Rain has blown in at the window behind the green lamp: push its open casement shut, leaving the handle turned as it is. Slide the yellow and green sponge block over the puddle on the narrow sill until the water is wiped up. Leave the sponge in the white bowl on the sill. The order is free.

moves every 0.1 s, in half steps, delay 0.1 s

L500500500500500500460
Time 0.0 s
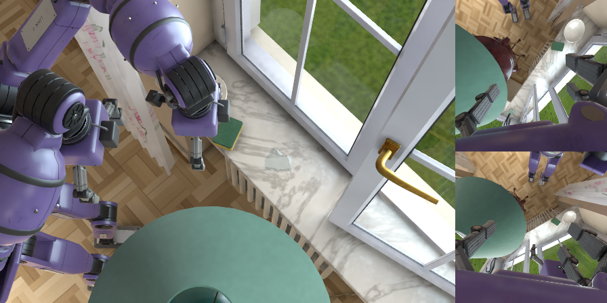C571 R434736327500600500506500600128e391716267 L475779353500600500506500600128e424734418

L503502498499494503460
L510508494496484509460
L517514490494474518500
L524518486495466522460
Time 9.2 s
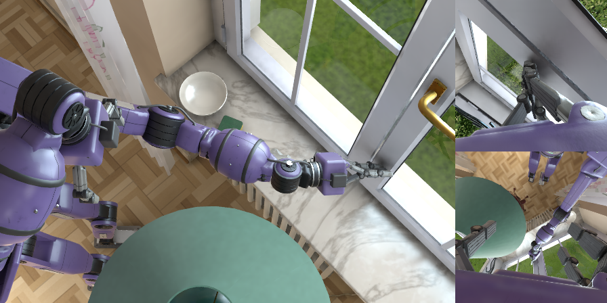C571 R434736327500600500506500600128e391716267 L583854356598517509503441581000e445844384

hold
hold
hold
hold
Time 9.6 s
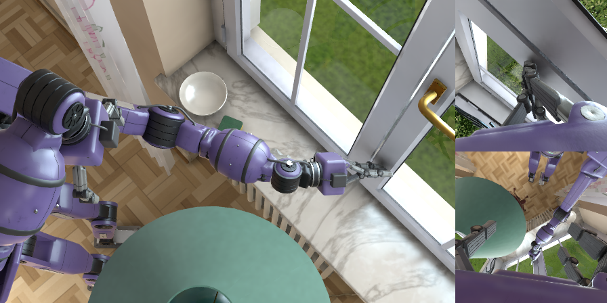C571 R434736327500600500506500600128e391716267 L583854356598517509503441581000e445844384

hold
hold
hold
hold
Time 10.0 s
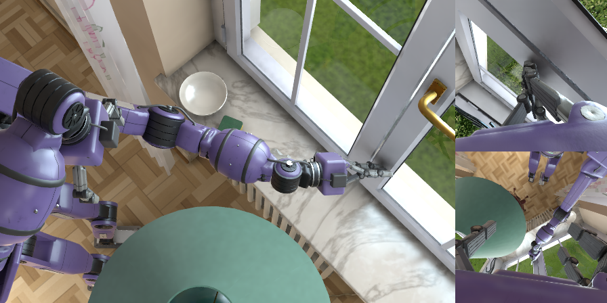C571 R434736327500600500506500600128e391716267 L583854356598517509503441581000e445844384

hold
hold
hold
hold
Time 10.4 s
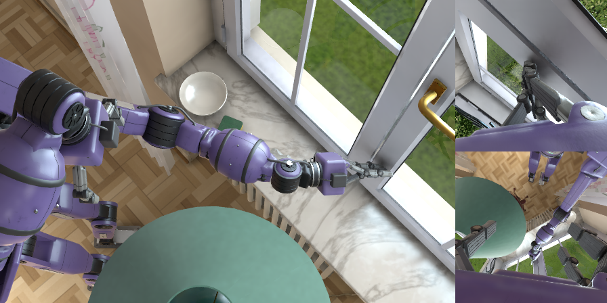C571 R434736327500600500506500600128e391716267 L583854356598517509503441581000e445844384

hold
hold
hold
hold
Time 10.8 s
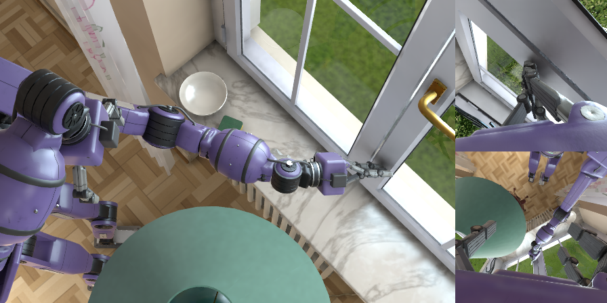C571 R434736327500600500506500600128e391716267 L583854356598517508503441581000e445844384

hold
hold
hold
hold
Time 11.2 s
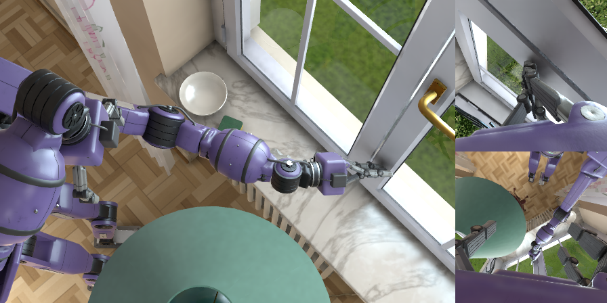C571 R434736327500600500506500600128e391716267 L583854356598517508503441581000e445844384

hold
hold
hold
hold
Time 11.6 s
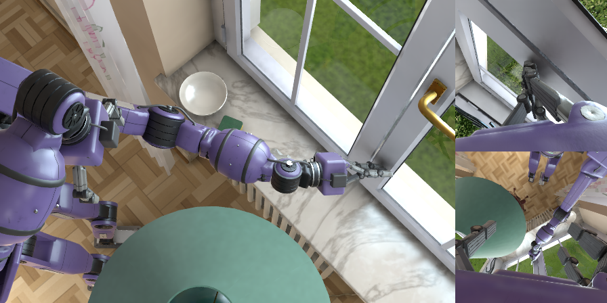C571 R434736327500600500506500600128e391716267 L583854356598517508503441581000e445844384

hold
hold
hold
hold
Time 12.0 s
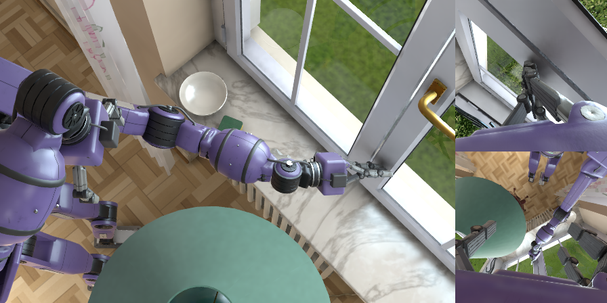C571 R434736327500600500506500600128e391716267 L583854356598517508503441581000e445844384

hold
hold
L483500491
L460502484501498497510
